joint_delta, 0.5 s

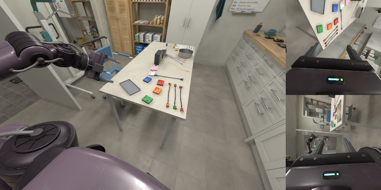R joints 17 93 -31 72 -70 85 82, 413 -464 212, 33 92 -22, 17 -28 -94, 64. L joints 71 126 -54 131 -40 26 17, 417 387 323, 73 -32 -61, 61 -10 78, 92. Torso joints 728. Camera 121 40 591, 60 36 -71, 51 -86 0

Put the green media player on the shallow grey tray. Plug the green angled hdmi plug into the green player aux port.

R638315408446678506494489 L446328370444662383240496
